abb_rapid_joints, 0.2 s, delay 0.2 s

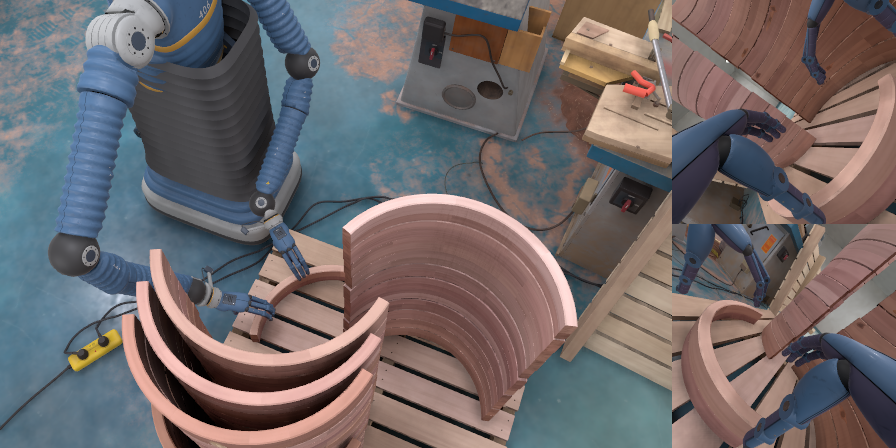R joints 30 69 -96 90 -81 -39 153, 415 -522 167, 34 9 -94, 90 25 35, 116, tips 15 -24 140, 23 111 143, 6 109 142, -11 110 138. L joints 36 1 -100 70 -48 -50 94, 470 -322 167, 46 -21 -86, -66 57 -49, 116, tips 15 26 139, 23 -109 142, 6 -109 142, -11 -111 138. Torso joints 267. Camera 969 -1100 2172, -19 43 -88, 92 38 -1
T_ROB_R: MoveAbsJ [30.4,68.7,-96.3,90.2,-81.0,-38.6,152.7], vmax, fine, tool0;
T_ROB_R: g_MoveTo 116.2;
T_ROB_R: Set_thumb [15.0,-23.7,140.0];
T_ROB_R: Set_index [23.0,110.6,142.6];
T_ROB_R: Set_middle [6.1,109.1,142.4];
T_ROB_R: Set_ring [-10.7,109.8,138.0];
T_ROB_L: MoveAbsJ [35.7,0.9,-100.2,69.9,-47.8,-50.0,94.3], vmax, fine, tool0;
T_ROB_L: g_MoveTo 116.2;
T_ROB_L: Set_thumb [14.9,26.0,139.0];
T_ROB_L: Set_index [22.8,-109.3,142.2];
T_ROB_L: Set_middle [6.0,-109.0,142.1];
T_ROB_L: Set_ring [-10.8,-111.3,137.9];
Set_torso [266.8];

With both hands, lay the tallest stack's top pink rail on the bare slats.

T_ROB_R: MoveAbsJ [31.4,72.4,-95.8,95.6,-79.0,-37.5,150.2], vmax, fine, tool0;
T_ROB_R: Set_thumb [15.0,-26.6,138.4];
T_ROB_R: Set_index [22.9,111.4,142.6];
T_ROB_R: Set_middle [6.0,111.4,141.5];
T_ROB_R: Set_ring [-10.6,112.0,137.9];
T_ROB_L: MoveAbsJ [37.0,2.8,-99.4,76.5,-44.2,-52.3,89.3], vmax, fine, tool0;
T_ROB_L: Set_thumb [15.0,26.9,138.4];
T_ROB_L: Set_index [23.3,-111.3,142.2];
T_ROB_L: Set_middle [6.0,-111.0,142.2];
T_ROB_L: Set_ring [-10.7,-111.6,137.9];
